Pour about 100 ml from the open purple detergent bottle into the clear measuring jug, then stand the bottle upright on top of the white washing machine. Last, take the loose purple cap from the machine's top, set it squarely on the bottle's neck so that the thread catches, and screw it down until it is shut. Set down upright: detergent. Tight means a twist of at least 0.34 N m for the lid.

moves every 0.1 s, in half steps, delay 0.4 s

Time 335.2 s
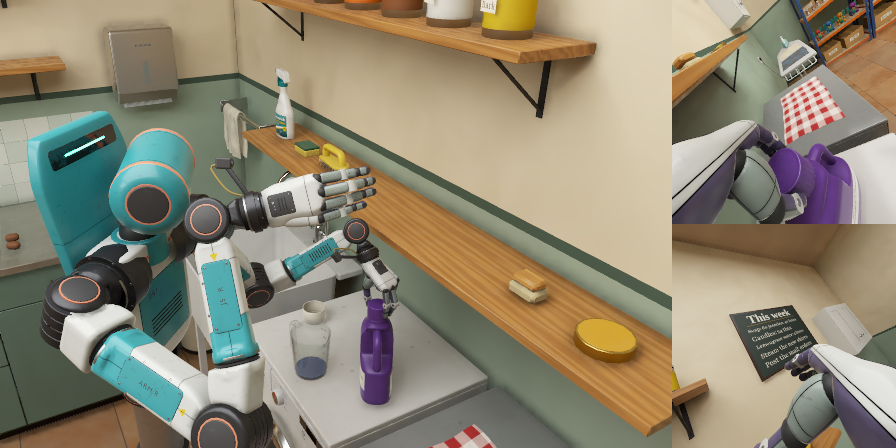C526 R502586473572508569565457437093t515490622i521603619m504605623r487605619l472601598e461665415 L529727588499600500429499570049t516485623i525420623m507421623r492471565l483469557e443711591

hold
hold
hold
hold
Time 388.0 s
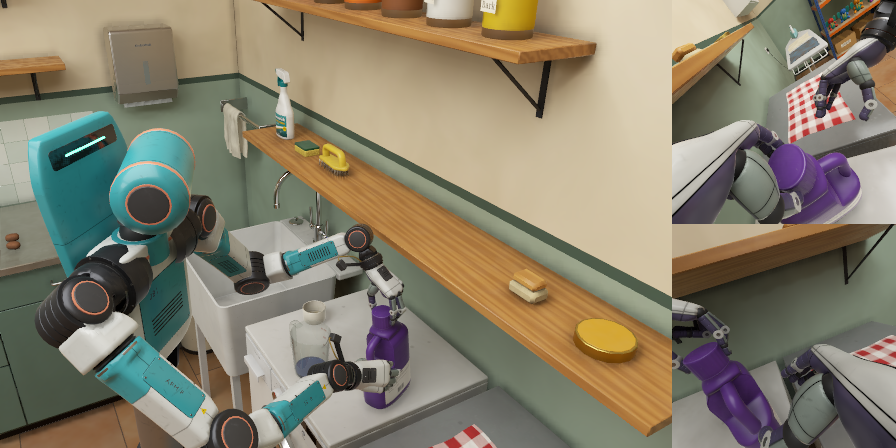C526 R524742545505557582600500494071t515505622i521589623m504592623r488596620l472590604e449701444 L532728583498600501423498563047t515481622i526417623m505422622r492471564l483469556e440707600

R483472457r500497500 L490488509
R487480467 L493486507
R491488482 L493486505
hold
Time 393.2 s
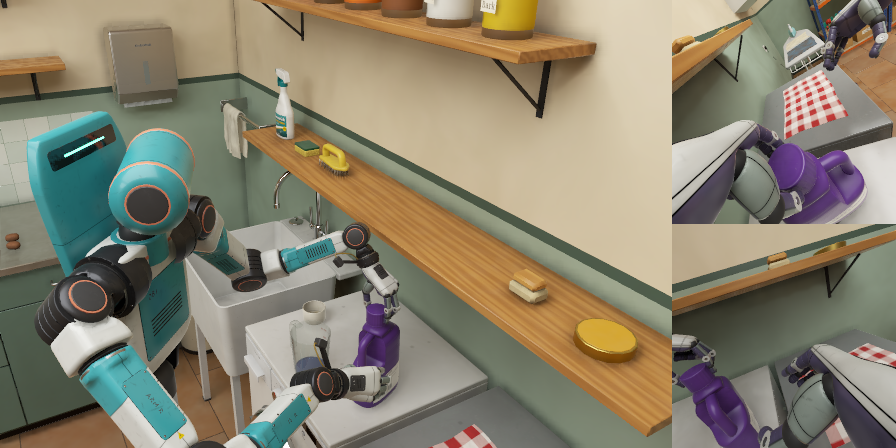C526 R517730525505557582600500494070t515505622i521590623m504590623r488591620l472590604e445695419 L528730587494600500423495563046t516481622i526417623m505423622r492471564l483469556e438706602

hold
L498488500
hold
hold
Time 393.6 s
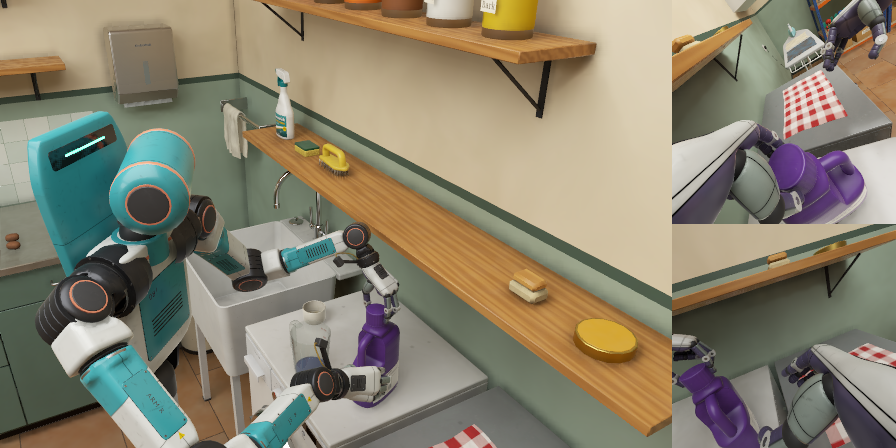C526 R517730526505557582600500494070t515505622i521590623m504590623r488591620l472590604e445695419 L528729587493600500423495563046t516481622i526417623m505423622r492471564l483469556e438706602

hold
hold
hold
hold
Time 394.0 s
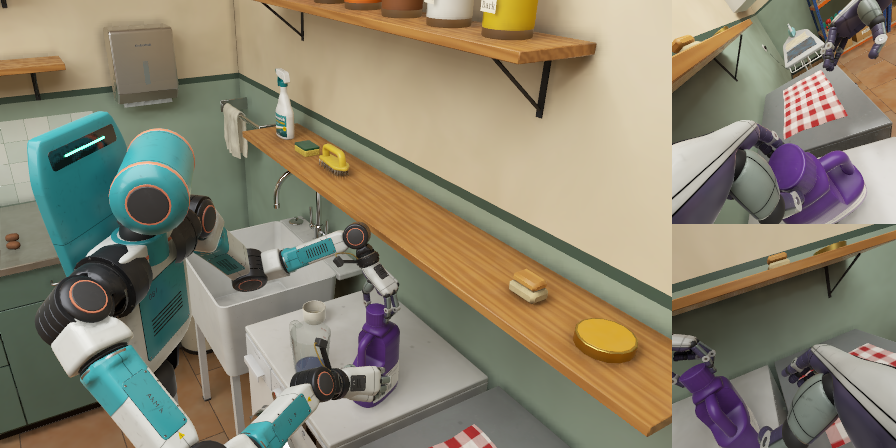C526 R517730526505557582600500494070t515505622i521590623m504590623r488591620l472590604e445695419 L528729587494600500423495564046t516481622i526417623m505423622r492471564l483469556e438706602

hold
hold
hold
L496502497500500500500t502474492i497516499m500510497r500500499
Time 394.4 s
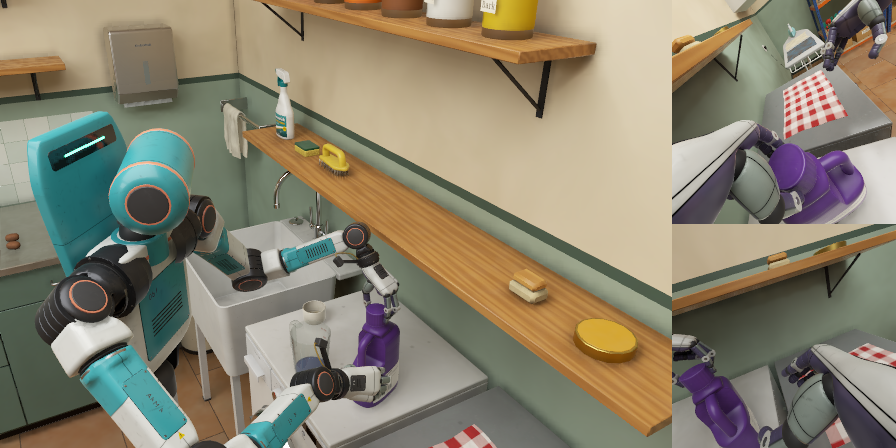C526 R517730525505557582600500494070t515505622i521590623m504590623r488591620l472590604e445695419 L528729587494600500423495564046t516481622i526417623m505423622r492471564l483469556e438706602

L496504497t500495499i500503500m500502500r500500499l501500500
L494504499t500501500i500499500m500499500r499500500l499500500
Lr499500500l500500501
Lt501500500i500499500m501500500r499500500l500500501
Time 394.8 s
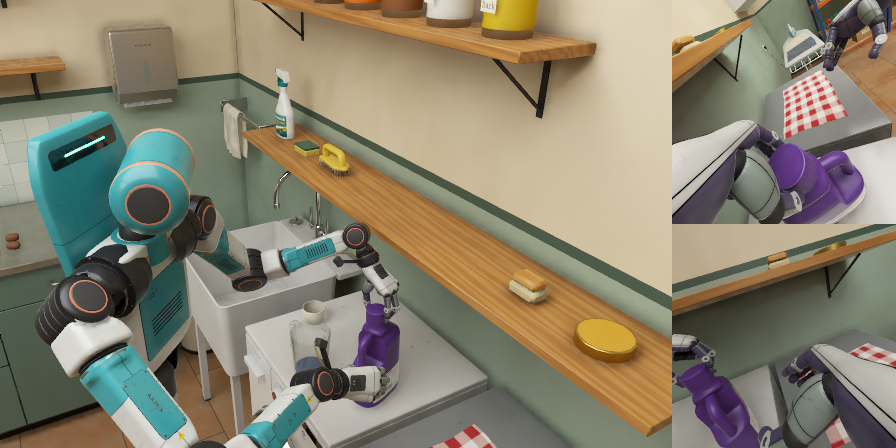C526 R517730525505557582600500494070t515505622i521590623m504590623r488591620l472590604e445695419 L528729587494600500423495563046t515481622i526417623m505423622r492471564l483469556e438706602

Lt501501500m501500500r501500500l501500500
Lt501504500i500497500m500497500
L494504499t501508500i499494500m501492500r500500503l501500506
Lt500510500i498491499m502487500l500500505
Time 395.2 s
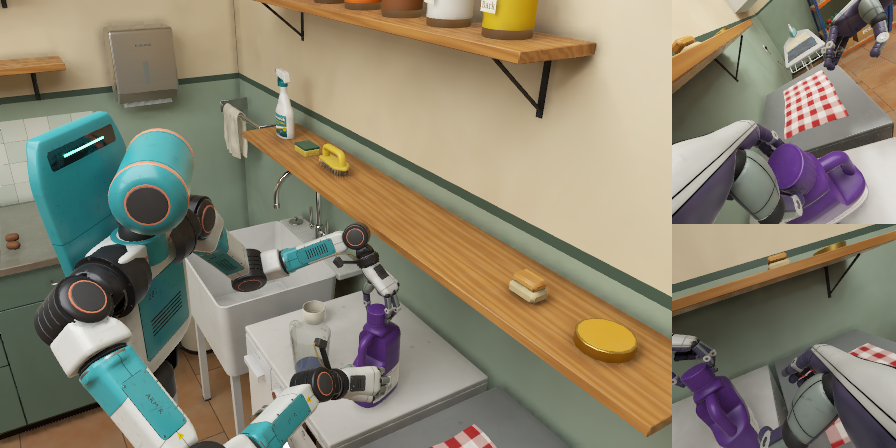C526 R517730525505557582600500494070t515505622i521590623m504590623r488591620l472590604e445695419 L529730587494600500423496563051t515484622i526414623m504420622r491471564l482469557e438706602

Lt500511500i497490498m502483500r499498509l500499510
Lt499510500i497489496m501486500l500499506
L496502499t500509500i498489496r500499505l500499504
L498492500i500497499m500498500r500499503l500499502
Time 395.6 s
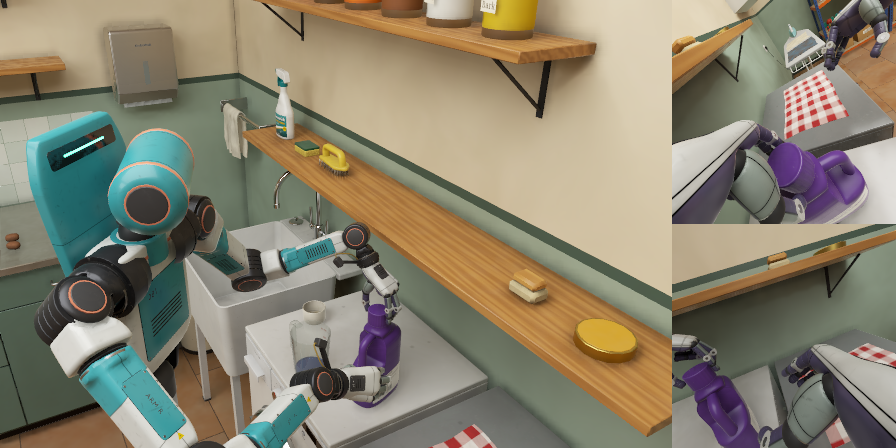C526 R517730525505557582600500494070t515505622i521590623m504590623r488591620l472590604e445695419 L529730587494600500423496563062t516489622i526408622m505415622r492471566l483470559e438706602

L498482500t500503500i501503501m500502501r500499503l500499502
L496470499i501505502r500499503l500499505
L494462497i501504501m500503500
L485458491i500503501
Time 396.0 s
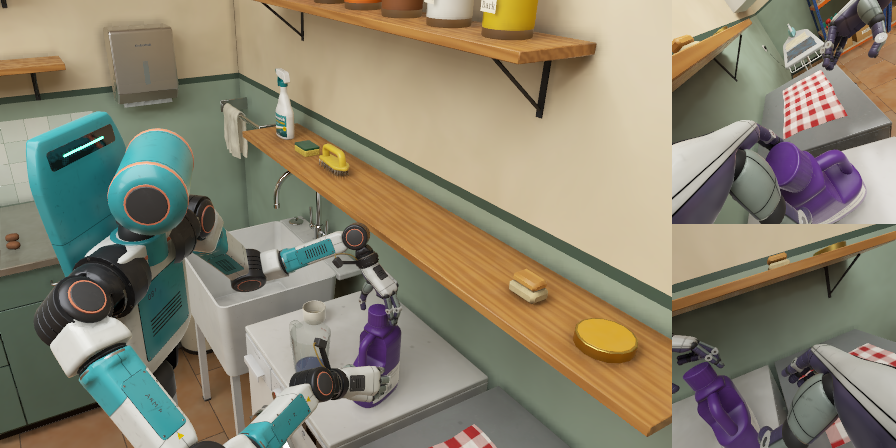C526 R517729525505557582600500494070t515505622i521590623m504590623r488591620l472590604e445695419 L528730587494600500423495563088t515501622i522395619m506399622r492470574l482469566e438706602

L472460483i500503501m500501500
L454470474
L437480465
L433484462
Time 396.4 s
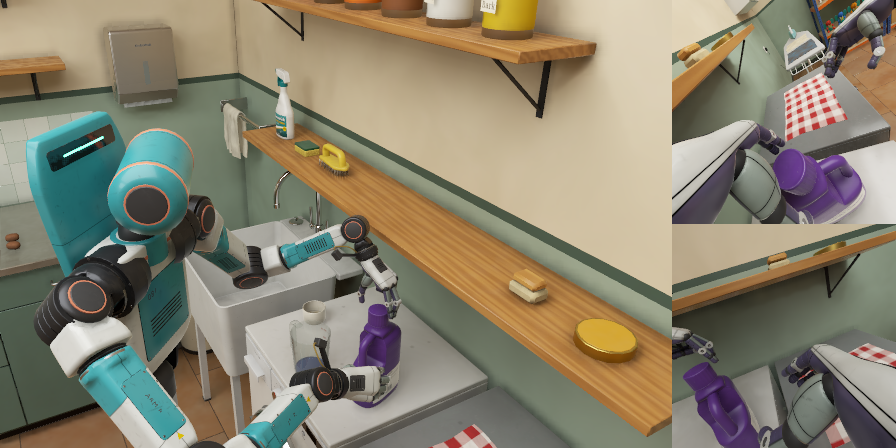C526 R517729525505557582600500494070t515505622i521590623m504590623r488591620l472590604e445695419 L527723586494600500423495563086t515502622i524400620m506402623r492469578l482468570e439705603

L433484462
L437486463e462516487
L442488468e468516486
L456490474e475510492
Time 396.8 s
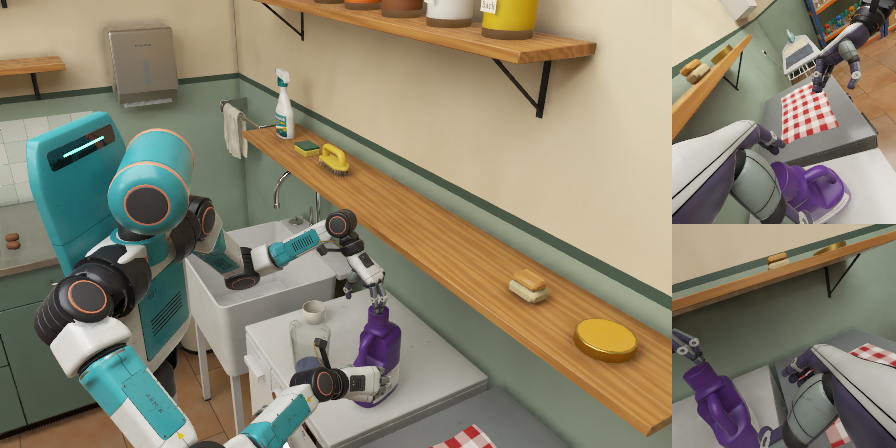C526 R517729525505557582600500494070t515505622i521590623m504590623r488591620l472590604e445695419 L516717580494600500423495563084t515502622i524403621m506403623r492469578l482468570e433706604

L468492483
L483494491
L494498497
hold
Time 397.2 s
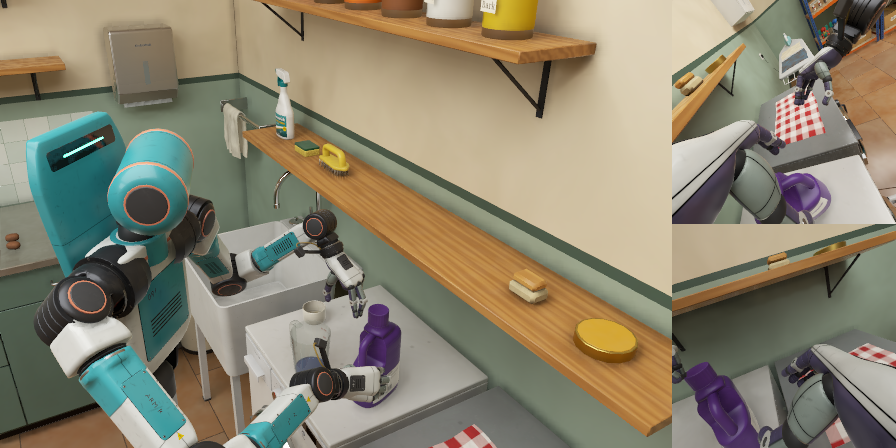C526 R517730525505557582600500494070t515505622i521590623m504590623r488591620l472590604e445695419 L503714572494600500423495563084t515502622i523403621m506403623r492469578l482468570e424709602

hold
hold
hold
L500500500
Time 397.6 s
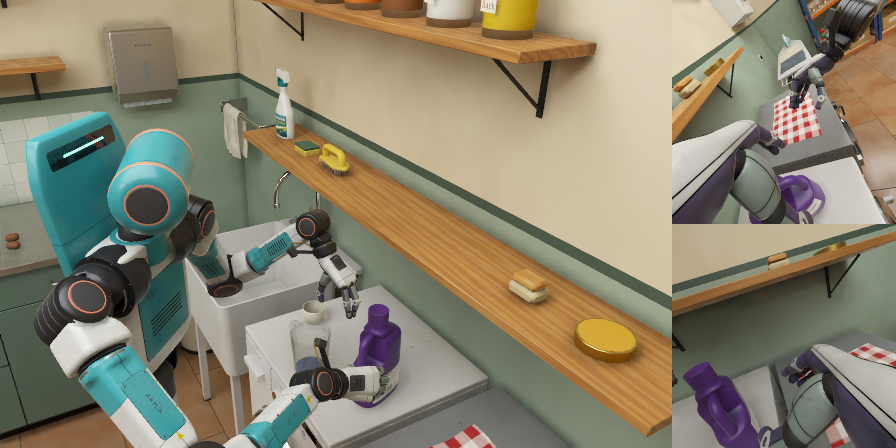C526 R517729525505557582600500494070t515505622i521590623m504590623r488591620l472590604e445695419 L500713570494600500423495563084t515502622i523403621m506403623r492469578l482468570e421710601

L502502502
hold
hold
hold
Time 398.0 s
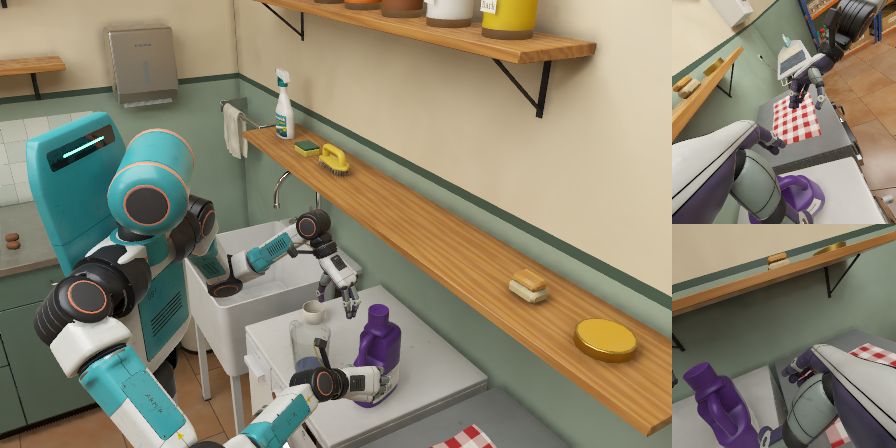C526 R517729525505557582600500494070t515505622i521590623m504590623r488591620l472590604e445695419 L500713570494600500423495563084t515502622i523403621m506403623r492469578l482468570e421710601

hold
hold
hold
hold
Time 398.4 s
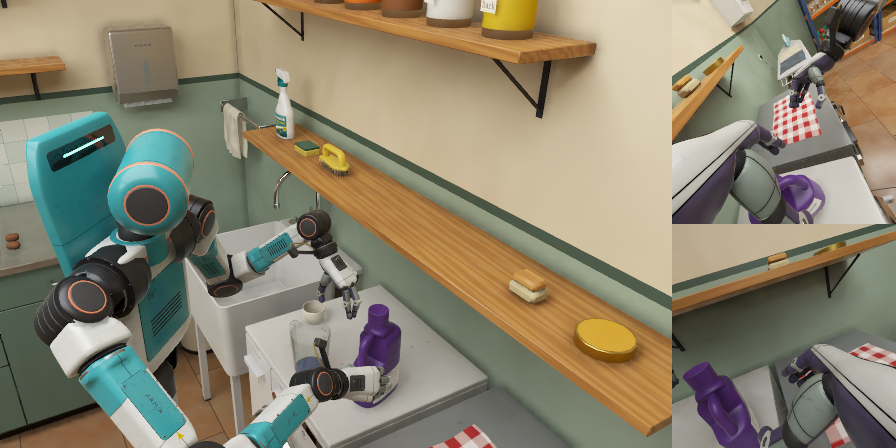C526 R517729525505557582600500494070t515505622i521590623m504590623r488591620l472590604e445695419 L500714571494600500423495563084t515502622i523403621m506403623r492469578l482468570e421710601

hold
hold
hold
hold
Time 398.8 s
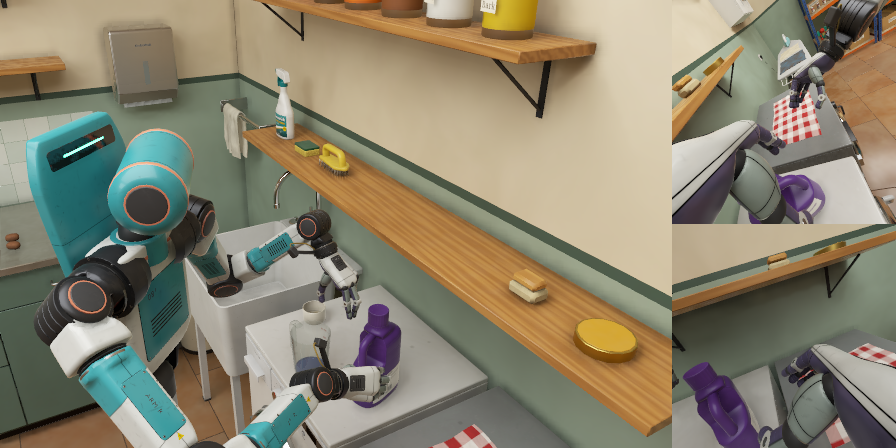C526 R517729525505557582600500494070t515505622i521590623m504590623r488591620l472590604e445695419 L500714571494600500423495563084t515502622i523403621m506403623r492469578l482468570e421710601

hold
hold
hold
hold
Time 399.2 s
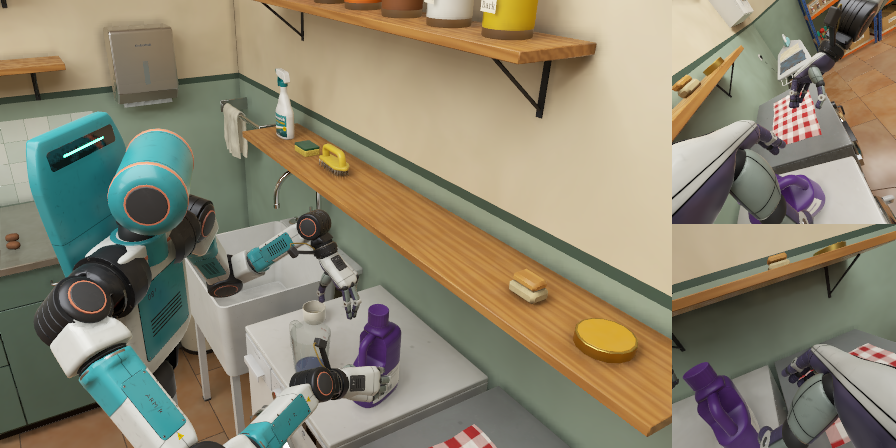C526 R517729525505557582600500494070t515505622i521590623m504590623r488591620l472590604e445695419 L500714571494600500423495563084t515502622i523403621m506403623r492469578l482468570e421710601

hold
hold
hold
hold
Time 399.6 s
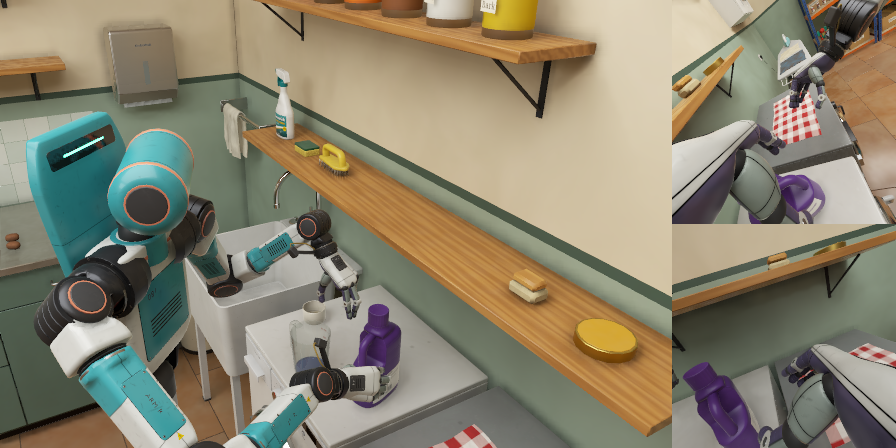C526 R517729525505557582600500494070t515505622i521590623m504590623r488591620l472590604e445695419 L500714571494600500423495563084t515502622i523403621m506403623r492469578l482468570e421710601

done
